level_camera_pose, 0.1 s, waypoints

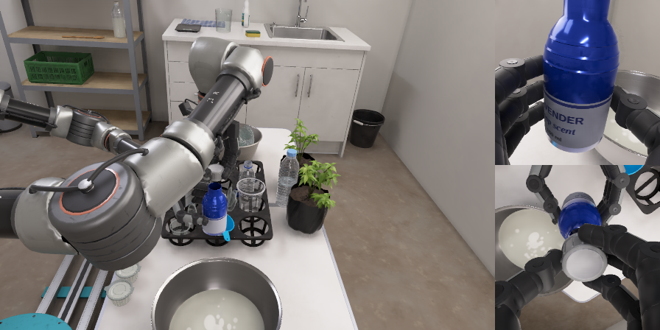R -47 409 623, 0 100 1, 59 -1 81, 29, tips 0 -19 144, 23 10 144, 0 28 146, -23 9 145. L -51 530 631, 80 0 -60, -60 0 -80, 48, tips 0 33 144, 23 -32 147, 0 -32 147, -23 -33 147. Base. Camera 741, 3 53 85, 100 -6 0
R488602406500600501559499581029t500500500i500500500m500500500r500500500 L487632408580500440440500420048t500500500i500500500m500500500r500500500 B500500500

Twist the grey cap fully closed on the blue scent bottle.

R488602406500600501559499580015t500528485i500491496m500464484r500502501 L487632408580500440440500420034t500465485i500521494m500521495r500521495
